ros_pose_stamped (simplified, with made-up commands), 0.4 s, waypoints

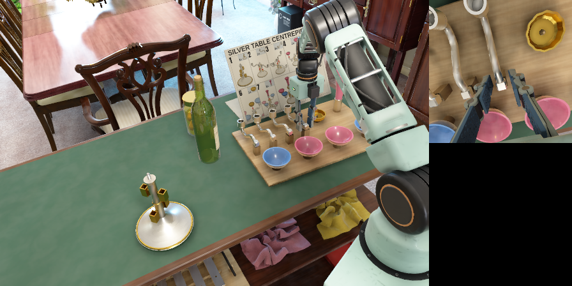R 474 -379 67, -5 2 -100, -42 -91 0, 33. Base. Camera -11 477 819, 57 -50 -65, -72 -69 -10
pose: {position: {x: 0.4744, y: -0.3789, z: 0.0671}, orientation: {x: -0.976, y: 0.217, z: 0.026, w: 0.004}}
gripper: {position: 0.0329}
base: {forward: 0.0000, left: 0.0000, turn_left: 0.000}

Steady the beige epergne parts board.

pose: {position: {x: 0.4743, y: -0.3790, z: 0.0667}, orientation: {x: -0.976, y: 0.217, z: 0.025, w: 0.004}}
gripper: {position: 0.0000}
